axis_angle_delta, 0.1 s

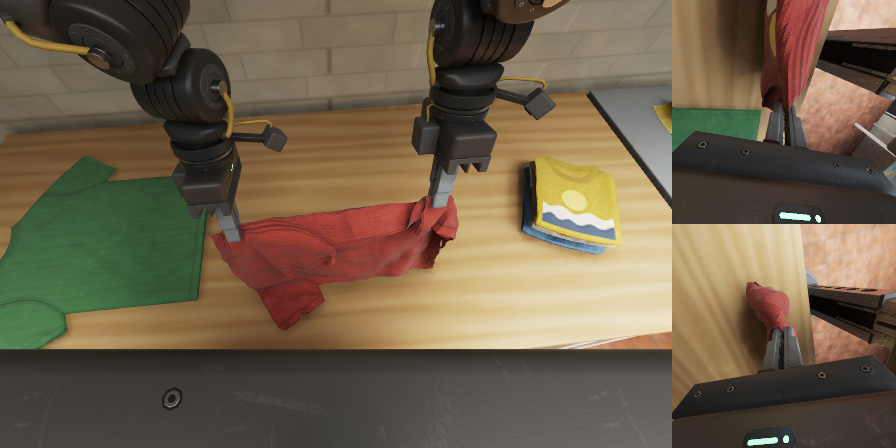R 372 -143 278, -31 -3 -95, -95 -10 31, 3. L 341 153 231, -32 -4 -95, -94 -10 32, 5. Base. Head 0 60. Camera 117 0 645, 50 0 -87, 0 -100 0

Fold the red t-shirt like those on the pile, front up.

right position: 2.4 0.2 -2.5; rotation: 0.08 -1.00 -0.01 2.4
left position: 2.3 0.2 -2.5; rotation: 0.21 -0.98 0.01 2.8; gripper: 0.4
base: 0.0 0.0 0.0
head: -0.2 -0.1
